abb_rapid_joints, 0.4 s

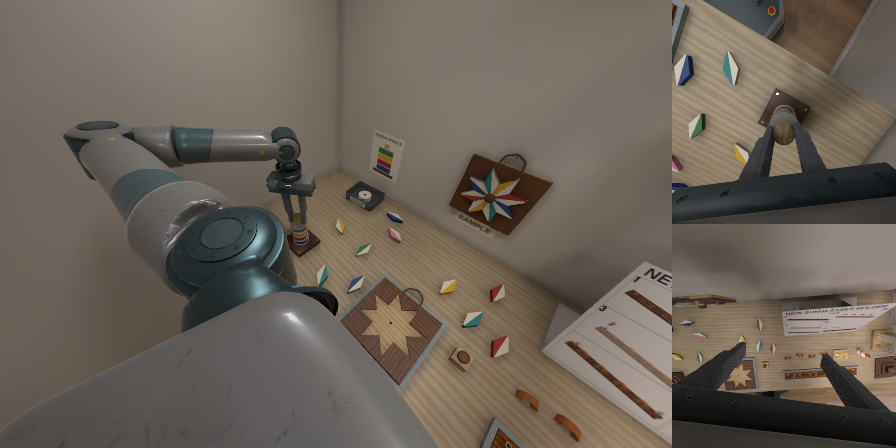R joints 125 -6 -127 27 -40 105 -152, 723 -39 528, 0 0 -100, 0 -100 0, 128. L joints 91 115 -101 129 -97 82 64, 250 594 129, 0 0 -100, -76 65 0, 33. Torso joints 732. Base. Head 60 46. Camera 94 72 658, 35 60 -72, 86 -50 0
T_ROB_R: MoveAbsJ [125.1,-5.6,-126.8,27.2,-40.2,105.3,-152.2], vmax, fine, tool0;
T_ROB_R: g_MoveTo 128.0;
T_ROB_L: MoveAbsJ [91.0,115.2,-101.1,128.7,-96.8,82.2,63.6], vmax, fine, tool0;
T_ROB_L: g_MoveTo 32.5;
Set_torso [732.0];
Set_base [0.0,0.0,0.0];
Set_head [59.7,46.3];

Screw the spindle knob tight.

T_ROB_R: MoveAbsJ [125.0,-5.6,-126.8,27.0,-40.2,105.4,-152.2], vmax, fine, tool0;
T_ROB_L: MoveAbsJ [88.8,114.9,-99.9,128.6,-96.5,81.1,2.9], vmax, fine, tool0;
T_ROB_L: g_MoveTo 22.7;
Set_head [59.5,46.2];
